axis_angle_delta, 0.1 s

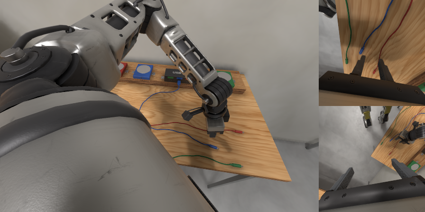R 379 -139 477, 0 0 -100, 0 100 0, 110. L 381 114 81, 21 -18 -96, 70 72 2, 38. Base. Head 53 52. Camera 85 60 510, 37 49 -79, 80 -60 0

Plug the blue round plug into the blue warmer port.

right position: 0.0 0.0 0.0
left position: -0.9 -2.5 -1.3; rotation: -0.01 0.08 -1.00 8.5
